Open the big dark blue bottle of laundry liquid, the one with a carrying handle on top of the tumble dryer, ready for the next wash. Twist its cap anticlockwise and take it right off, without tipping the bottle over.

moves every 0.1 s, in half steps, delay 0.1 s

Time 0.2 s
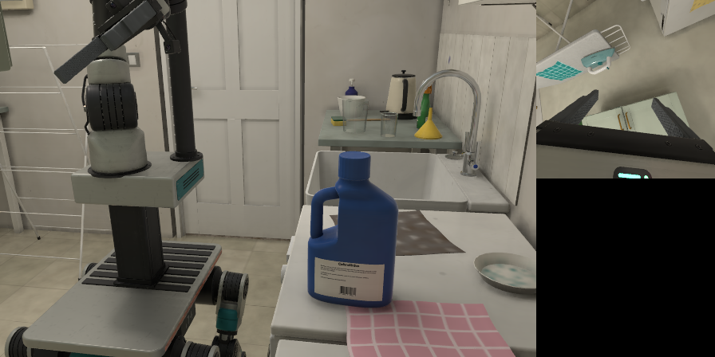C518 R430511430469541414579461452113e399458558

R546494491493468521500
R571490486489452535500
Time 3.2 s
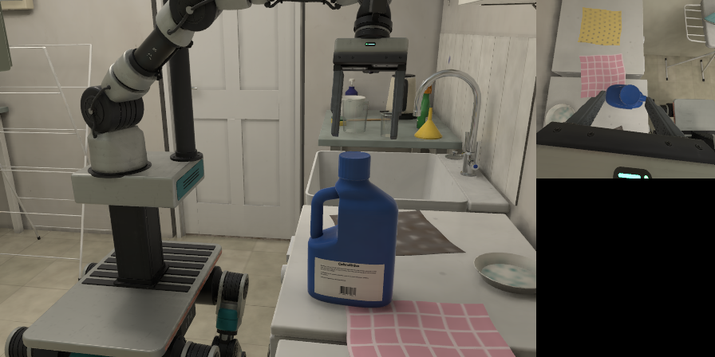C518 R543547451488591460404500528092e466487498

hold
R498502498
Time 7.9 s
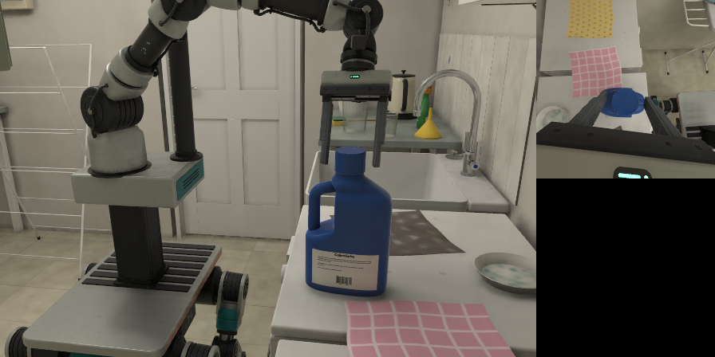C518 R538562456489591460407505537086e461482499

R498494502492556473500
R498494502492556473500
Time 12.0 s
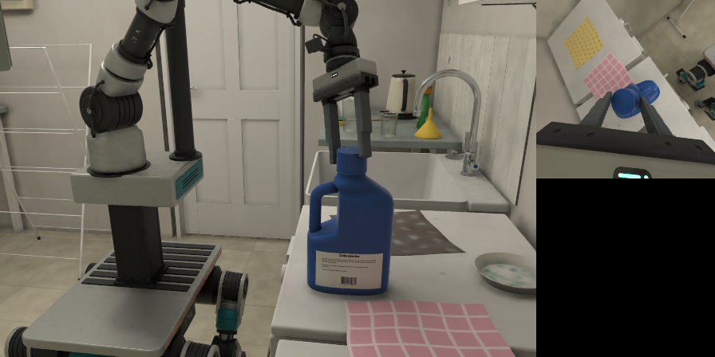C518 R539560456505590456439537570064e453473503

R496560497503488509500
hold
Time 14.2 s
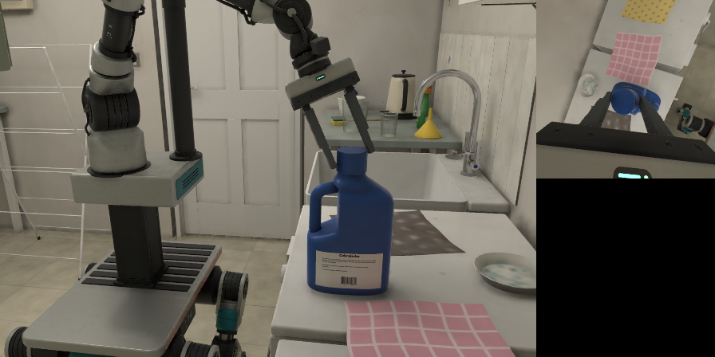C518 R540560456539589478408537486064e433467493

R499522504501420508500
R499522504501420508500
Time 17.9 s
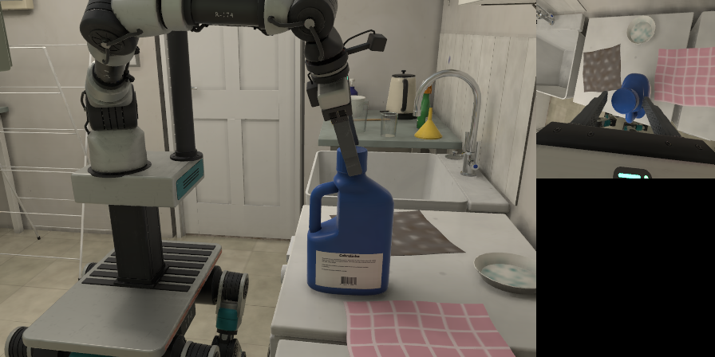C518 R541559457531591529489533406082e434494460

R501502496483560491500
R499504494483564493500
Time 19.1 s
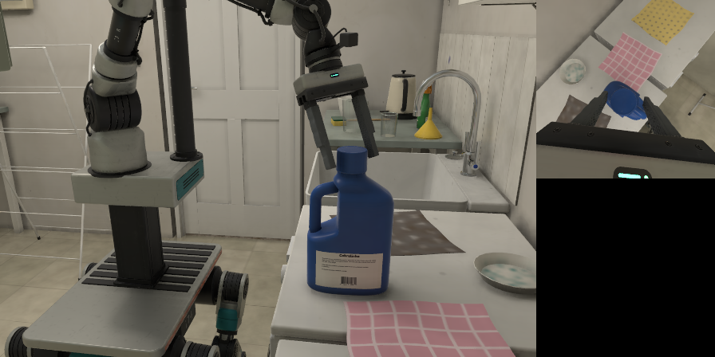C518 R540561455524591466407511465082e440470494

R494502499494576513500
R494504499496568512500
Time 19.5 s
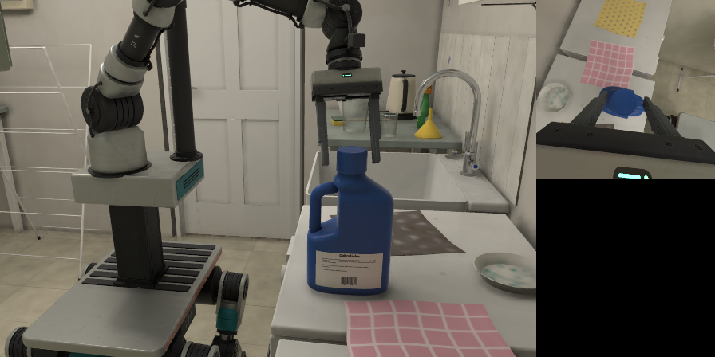C518 R539561455501591458400503506082e454476497

R498502502
hold
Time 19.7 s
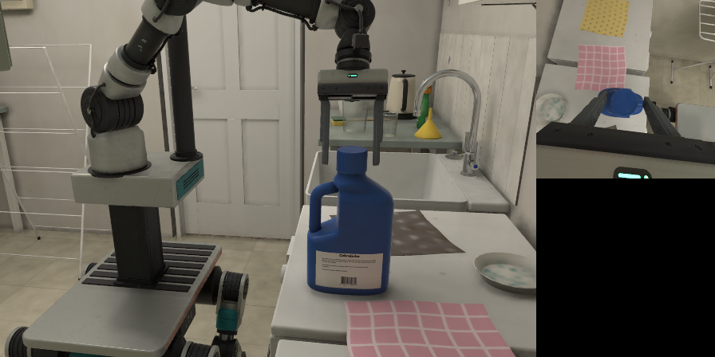C518 R539561455491591459402501521082e460481498

hold
R500500500
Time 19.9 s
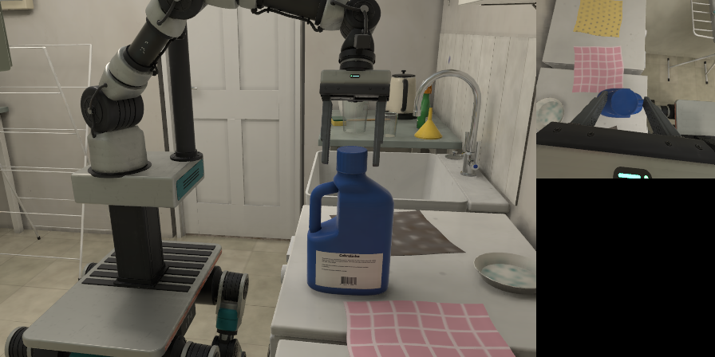C518 R538562455490591459403500523082e460481498

hold
R500500500500500500460
hold
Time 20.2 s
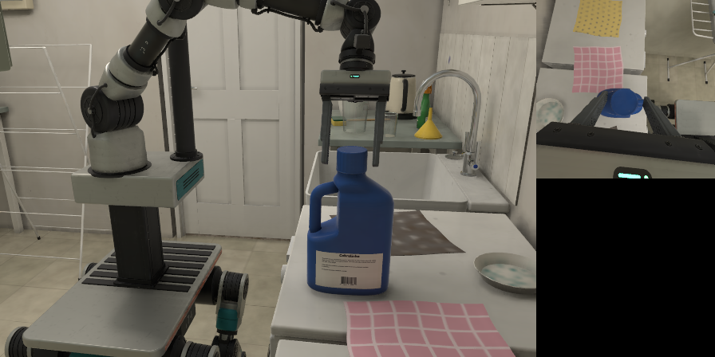C518 R538562455490590459403500523082e460481498

hold
hold
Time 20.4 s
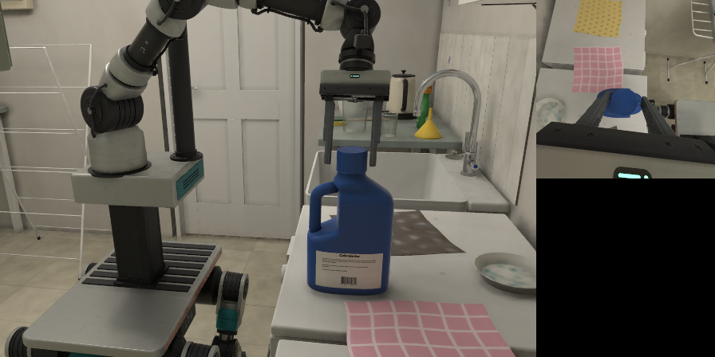C518 R539562455490590458403500523062e460481498

R500502500
R502510500500490500500
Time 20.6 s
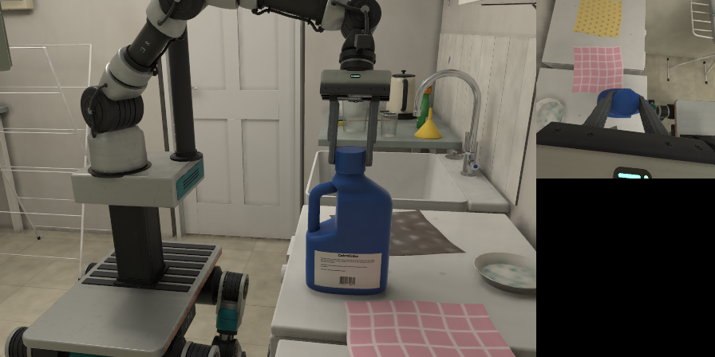C518 R539562455490590459403500523057e460481498

R504516499502478500500e484492487
R506518499502454500500e464476484
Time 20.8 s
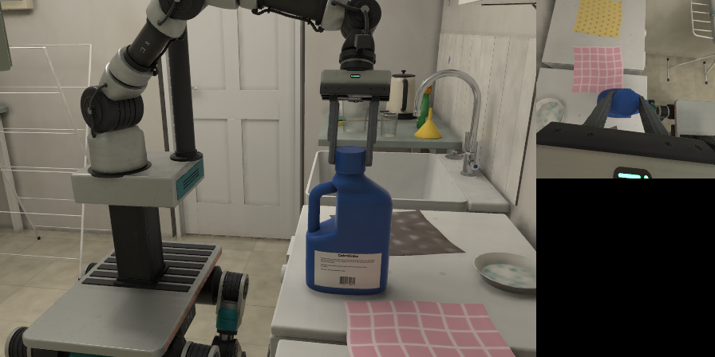C518 R539562455490590458403500523057e460481498

R508518499502434500500e446466484
R508520499502420500500e434460484
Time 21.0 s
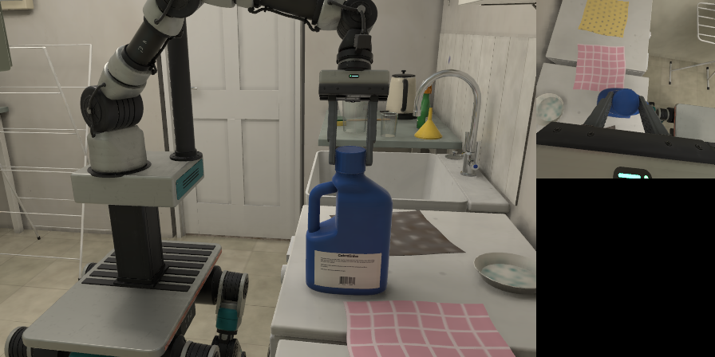C518 R539562455494590458401500513057e458480497

R510520500502414500500e430464481
R510520501502412500500e431468477
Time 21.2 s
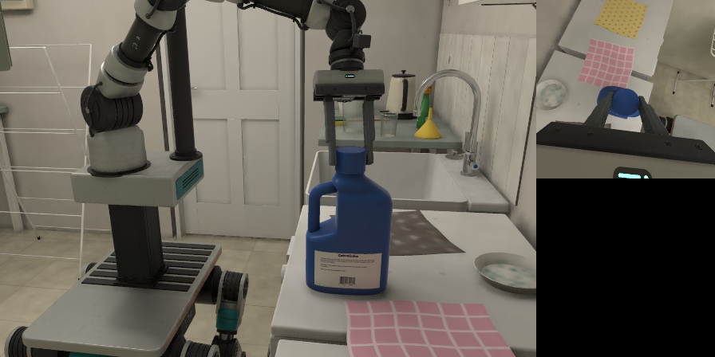C518 R539561455506590458401500486057e450474495

R510520501502410500500e433476472
R510520503502410500500e435484464
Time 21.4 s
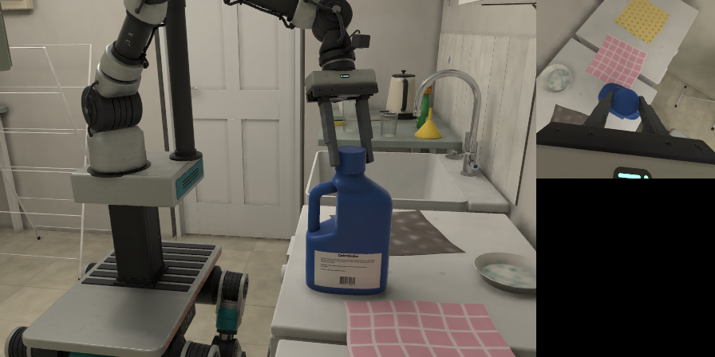C518 R540561455514590459405500468057e447473494

R510520503502410500500
R507520505502410500500
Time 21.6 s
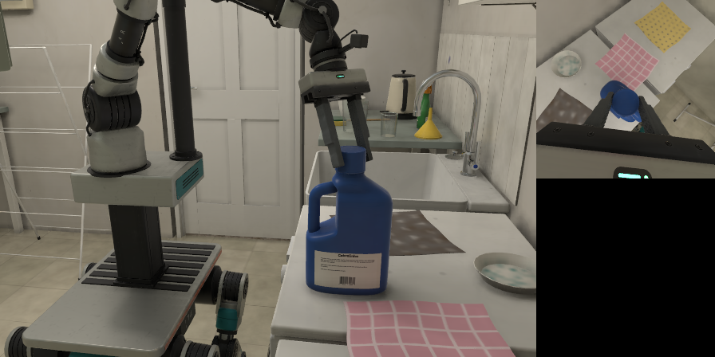C518 R540561456526590466420500440057e438470491

R507520505502410500500
R507520505502410500500
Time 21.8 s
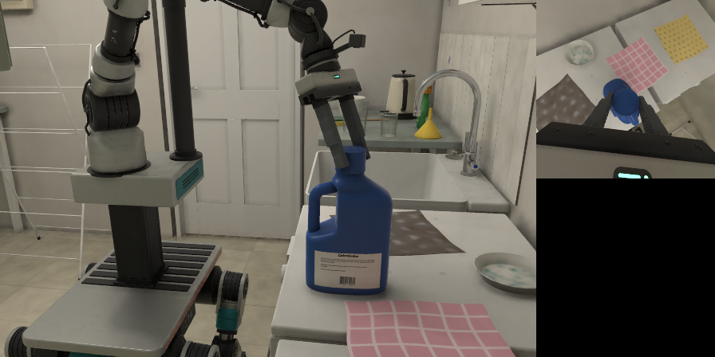C518 R541561456532590471433500426057e436470489

R507522507502410502500
R505522507502410502500e464562402
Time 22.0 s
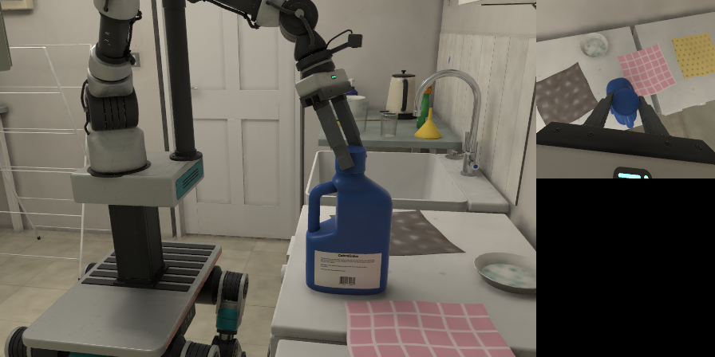C518 R541561456538590480453500412057e432471484

R505522507502410502500e471576399
R503522507502410502500e483586400
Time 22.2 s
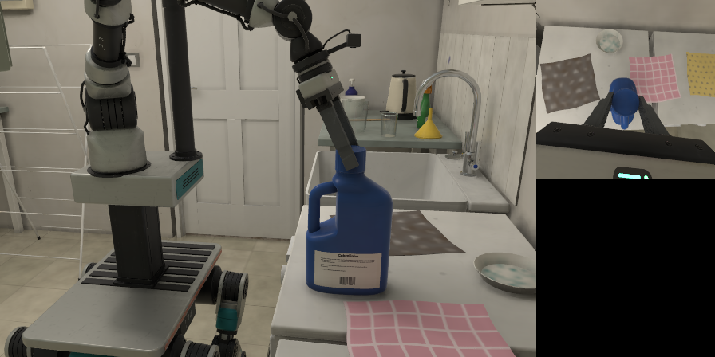C518 R541561457542590489477499403057e428475477

R503522507502410502500e497592411
R501522508502410502500e512594421
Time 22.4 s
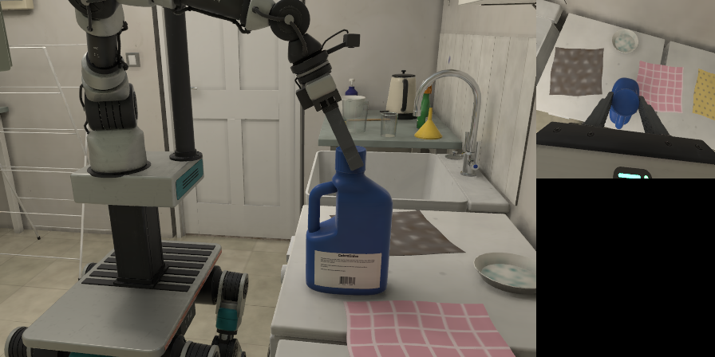C518 R541561458543590500501499400057e426481469

R501520508500412502500e526592435
R499514506500424502500e533578454
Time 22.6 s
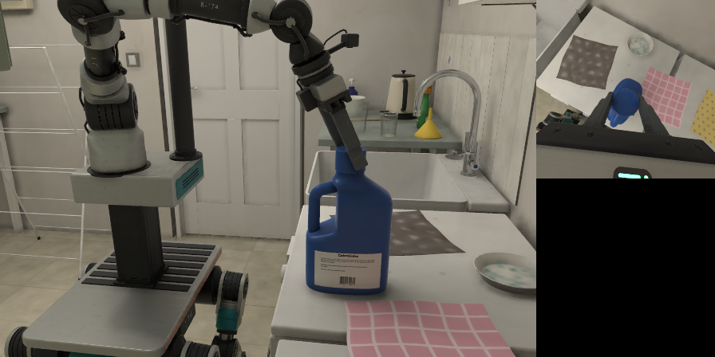C518 R541561458542590511526500403057e426488462

R499508504500440502500
R499498504500462502500
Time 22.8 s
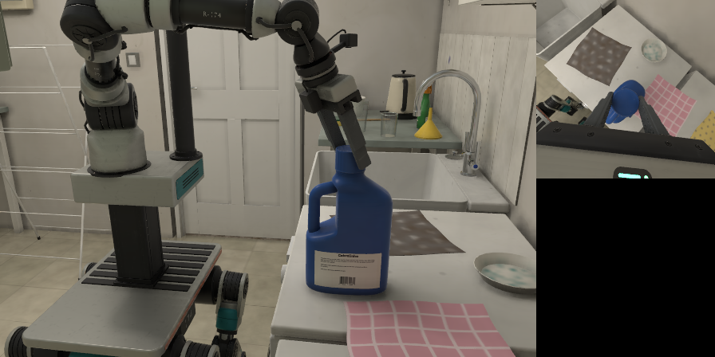C518 R541561459537590522551500414057e429497457

R502490502
R502488502
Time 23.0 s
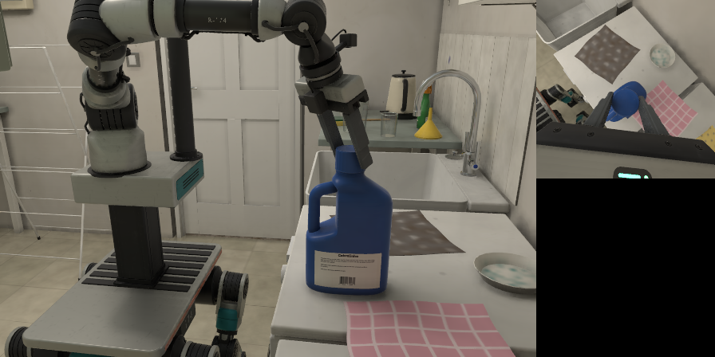C518 R541561459535590525559500419057e430498457

hold
hold
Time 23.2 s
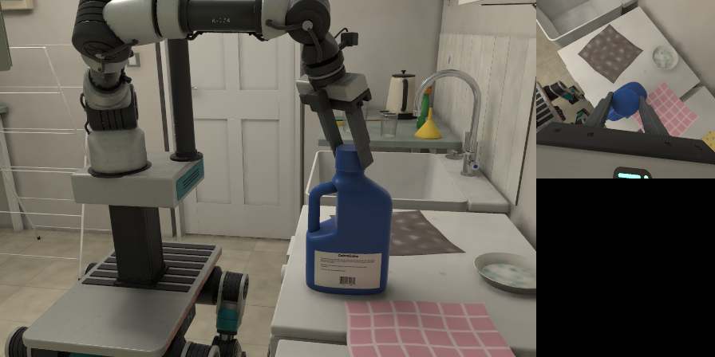C518 R541560459533591526561500421057e431498457

hold
hold
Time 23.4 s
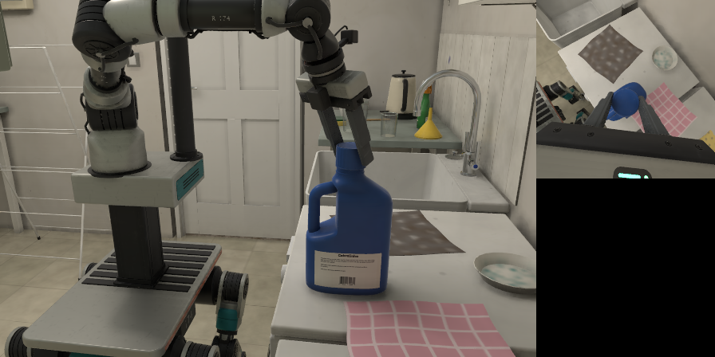C518 R541560459533591526562500421057e431498457

R500480500500506500500
R502458500500514500500
R502436498500522500500
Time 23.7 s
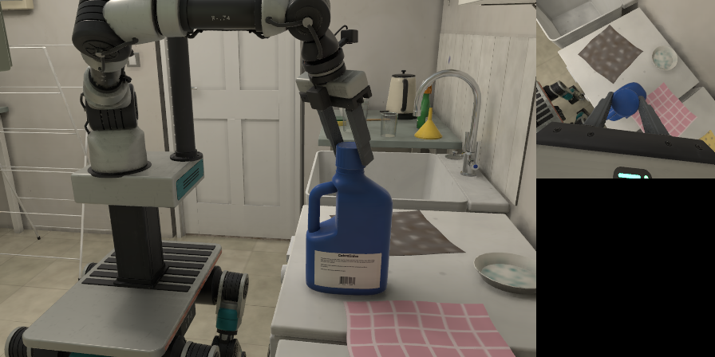C518 R541559459533591526561500421057e431498457

R502426502500526500500
R497428518500528500500
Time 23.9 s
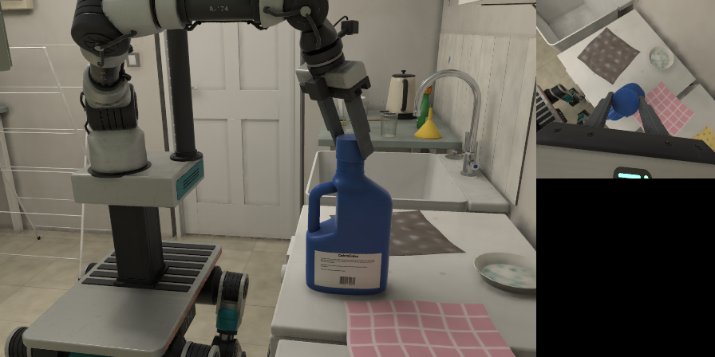C518 R541554459535591524557500418057e430495459

R492438541500528500500
R486462577500526500500
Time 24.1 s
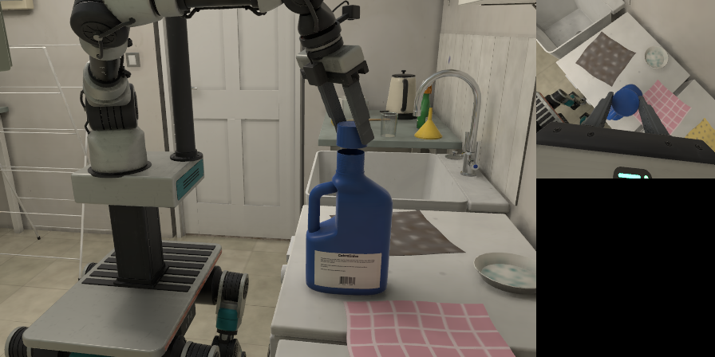C518 R541548460537591521550500413057e429491462

R482486605500522500500e461440543
R479504624502518500500
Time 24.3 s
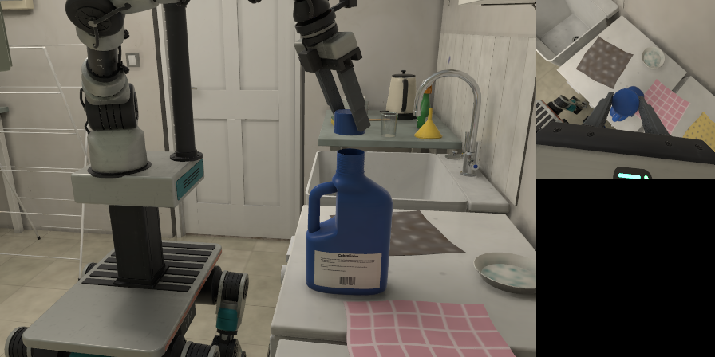C518 R540544464538591518543500410057e426485465

R476512630502516500500
R476520632502516500500
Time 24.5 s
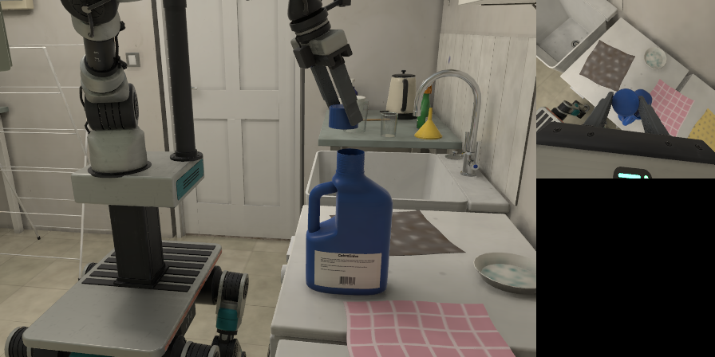C518 R538544477540591515536500407057e422478471

R476532630500518500500
R479556616500518500500
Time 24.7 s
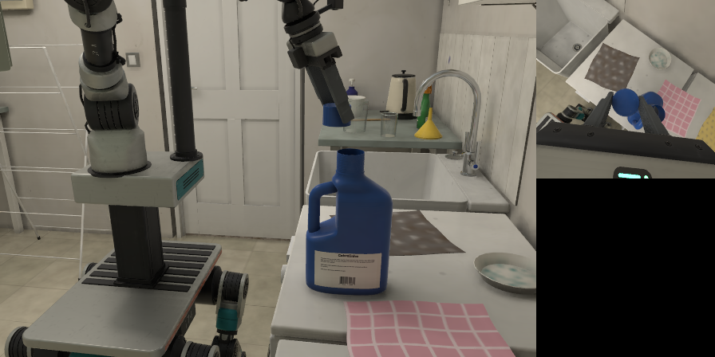C518 R537545485540591514533500406057e421475474

R482582594500518500500
R486606565502514500500e520484531
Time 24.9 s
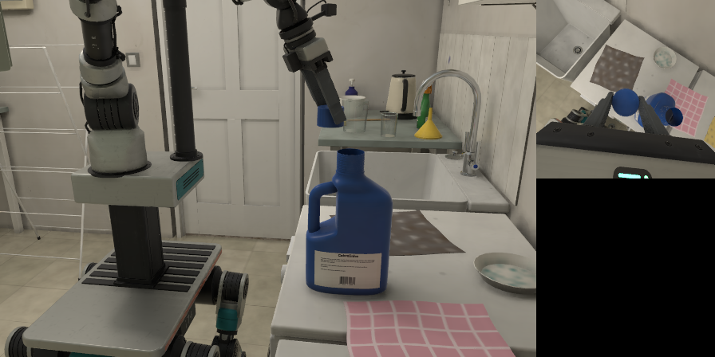C518 R535550497541591511527499404057e420469482

R492624539502512500500e534498513
R495632518502512500500e544510503
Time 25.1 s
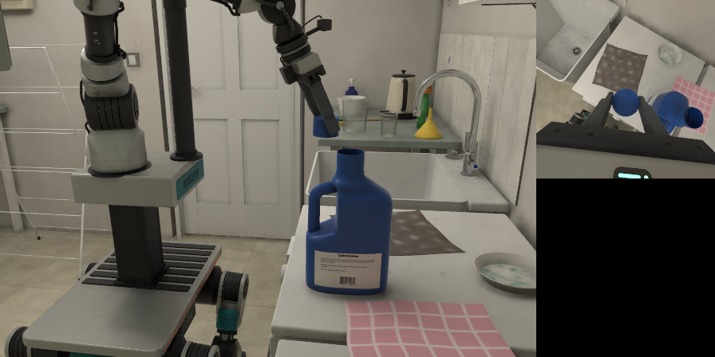C518 R534557502541591509523499403057e421468484

R497636508500512500500e554514502
R498638502500510500500e562516507
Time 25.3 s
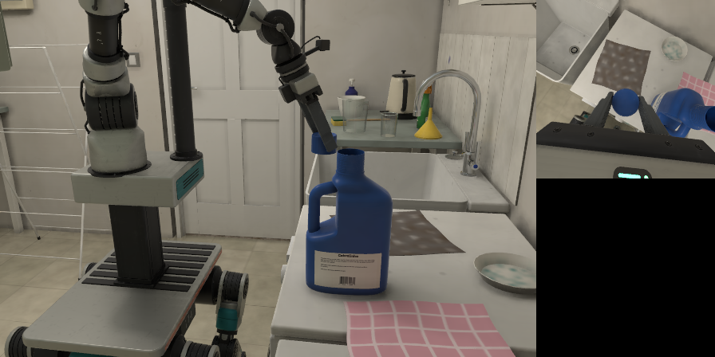C518 R534567504541591509520500402057e424469484

R498638500500510500500e571518513
R498638500500510500500e580520522
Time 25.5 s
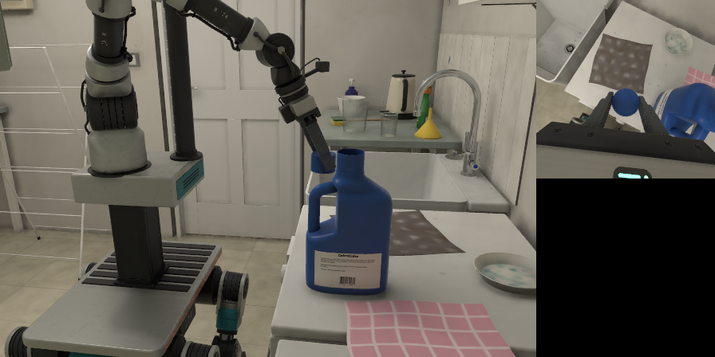C518 R534579504541591507517500401057e429470484

R498638500498512500500e590522534
R500634498498510500500e598522549
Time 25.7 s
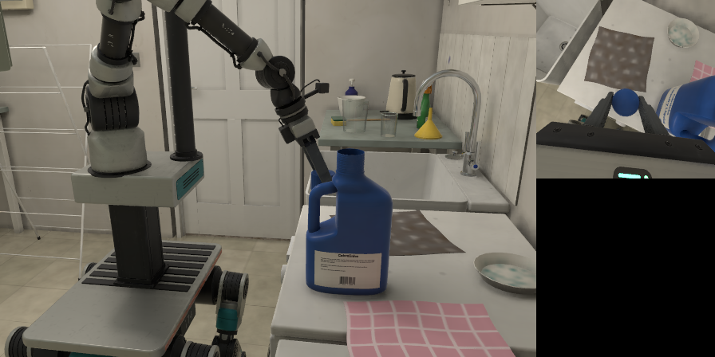C518 R534593504542591506513501401057e439473486

R500632498498510500500e608524573
R498616498498510500500
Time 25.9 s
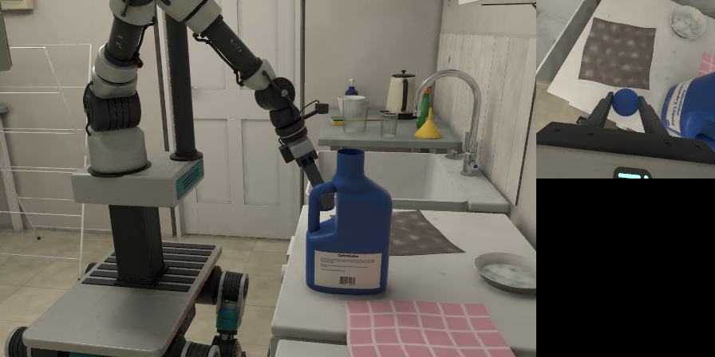C518 R534602504542591505511501401057e443474488

R498598498498508500500
R498568498
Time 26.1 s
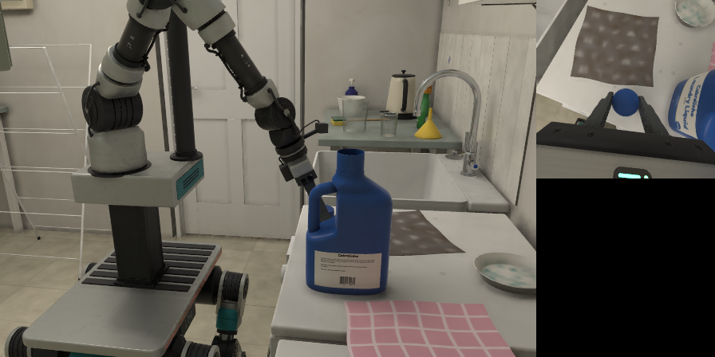C518 R533614504542591504508501400056e456477499

R501548496
R503532496
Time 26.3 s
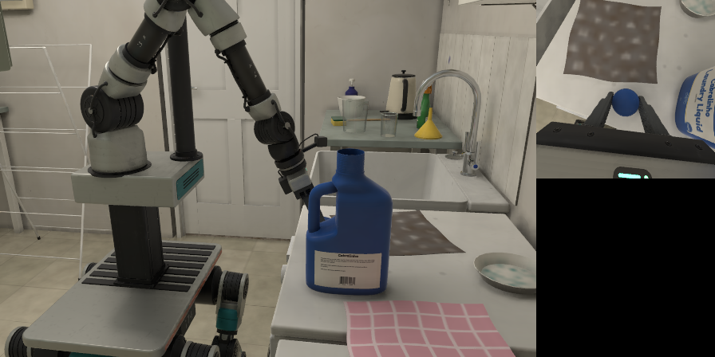C518 R533619504542591503507501400056e460478502

R502524498
R500516500
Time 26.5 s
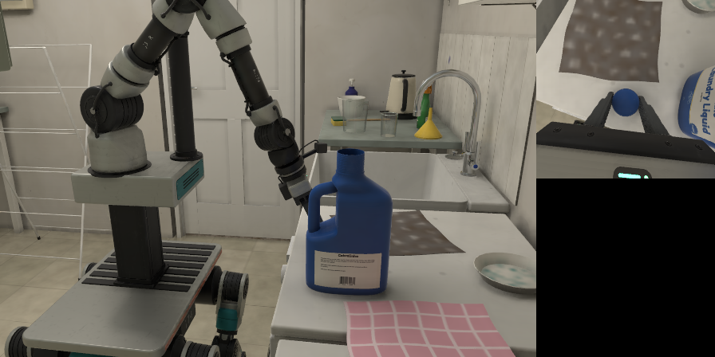C518 R533622504542591503506500400056e463480506

R500508500
hold
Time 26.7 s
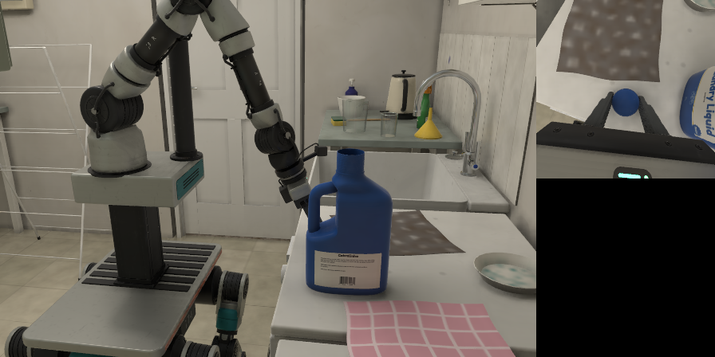C518 R534623504543590503506500400056e464480508

hold
hold
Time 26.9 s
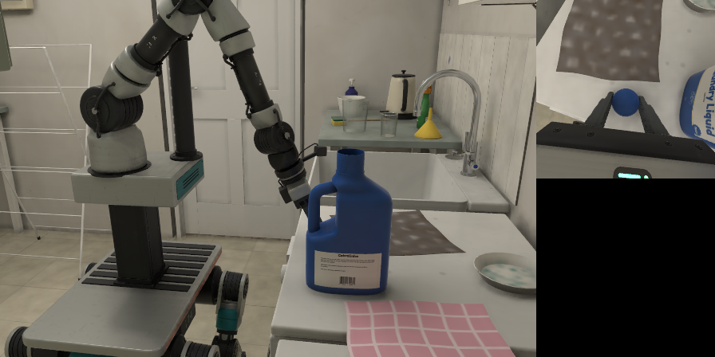C518 R534623504543590502506500400056e465480509

R500500500500500500500
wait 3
R500500500500500500533
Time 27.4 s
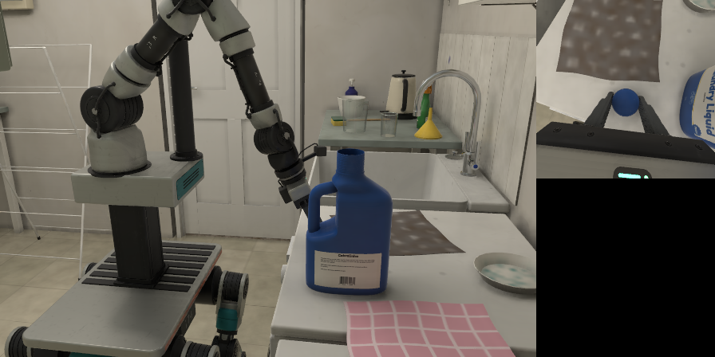C518 R534623504543590502506500400056e465480510

hold
hold
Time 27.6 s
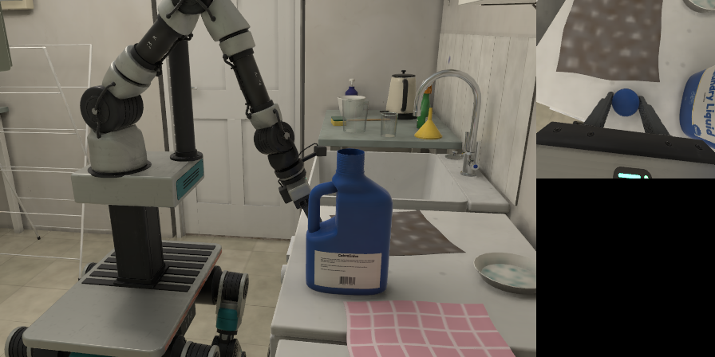C518 R534623504543590502506500400067e465480509

hold
R498496500
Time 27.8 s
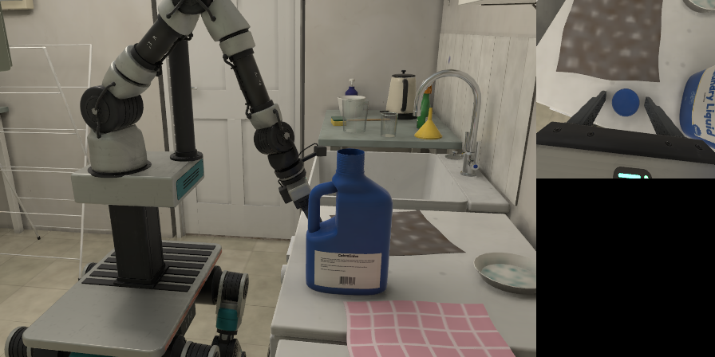C518 R534623504543590502506500400089e465480510

R494478499500502502500
R488454500
